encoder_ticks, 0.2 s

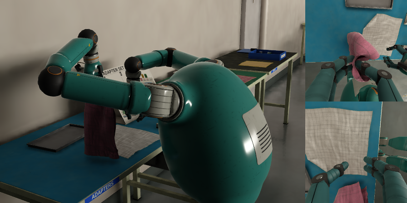R joints 104 56 -68 125 96 -92 -89, 375 -89 936, 0 0 -100, -100 -2 0, 36, tips 0 -27 146, 12 26 146, -12 26 146. L joints 111 68 -54 115 -66 98 -12, 402 121 1077, 0 -16 -99, 0 -99 16, 0, tips 0 6 142, 12 -11 146, -12 -8 145. Torso joints 425. Base. Camera -561 1276 1481, 50 -82 -28, -85 -52 -2
3234,2688,1275,3470,3145,1006,1036,36,0,-27,146,12,26,146,-12,26,146,3310,2817,1435,3360,1300,3160,1917,0,0,6,142,12,-11,146,-12,-8,145,425,0,0,2048

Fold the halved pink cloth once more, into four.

3235,2687,1275,3470,3145,1005,1037,36,0,-27,145,12,26,147,-12,26,146,3274,2870,1449,3368,1299,3163,1865,0,0,-10,133,12,7,138,-12,7,138,425,0,0,2048
